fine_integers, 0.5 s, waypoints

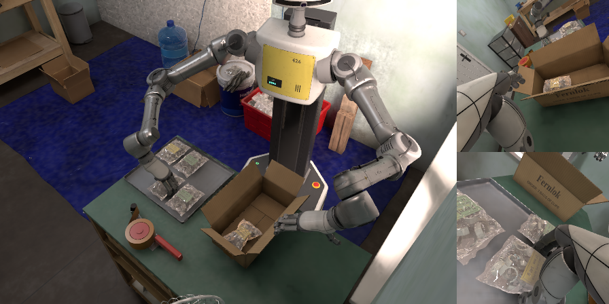R 627 -313 788, 0 0 -100, 15 99 0, 65, tips 12 10 134, 25 92 135, 7 90 135, -11 89 131. L 721 316 1010, 0 0 -100, -22 98 0, 104, tips 6 39 115, 25 -143 112, 6 -143 112, -12 -143 108. Base. Camera 1318 389 2003, -59 -33 -73, -47 88 -3
62717,-31327,78824,2284,31326,12,6460,1192,989,13386,2481,9159,13547,661,8978,13525,-1091,8908,13126,72093,31588,101009,-3461,31190,-44,10370,573,3869,11541,2523,-14257,11219,639,-14276,11221,-1161,-14294,10805,0,0,0

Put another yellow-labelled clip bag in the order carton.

62701,-31352,85340,2417,31307,-49,2060,1478,3653,13128,2405,7318,13366,669,7532,13386,-1086,7673,13141,72088,31585,101013,-3455,31237,19,10370,583,3959,11397,2516,-14274,11206,643,-14257,11226,-1153,-14315,10771,-28,-11,11
